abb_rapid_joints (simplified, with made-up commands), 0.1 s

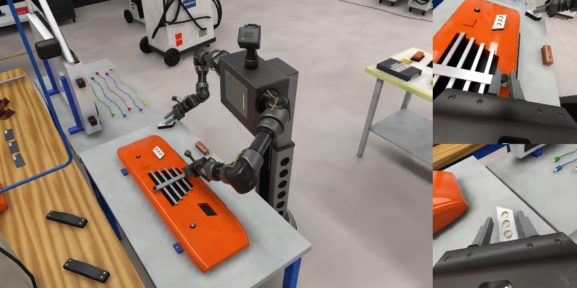R joints -23 73 -50 121 56 -37 -125, 353 -512 37, 80 -25 -54, -30 -95 0, 52. L joints 80 39 -118 118 -9 -8 -112, 434 45 120, 10 -79 -60, -99 -13 0, 16. Torso joints 813. Base. Camera 850 1315 1344, -32 -71 -63, -89 45 -4
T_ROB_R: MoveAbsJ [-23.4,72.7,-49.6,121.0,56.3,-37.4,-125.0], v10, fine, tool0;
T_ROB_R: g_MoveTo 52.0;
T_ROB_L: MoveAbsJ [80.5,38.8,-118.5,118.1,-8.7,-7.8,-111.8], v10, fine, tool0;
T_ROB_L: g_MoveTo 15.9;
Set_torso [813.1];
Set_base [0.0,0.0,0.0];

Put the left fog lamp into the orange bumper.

T_ROB_R: MoveAbsJ [-22.8,71.1,-49.7,119.1,55.2,-36.7,-124.7], v80, fine, tool0;
T_ROB_L: MoveAbsJ [78.6,38.6,-118.7,116.8,-7.7,-7.7,-113.5], v100, fine, tool0;
T_ROB_L: g_MoveTo 0.0;
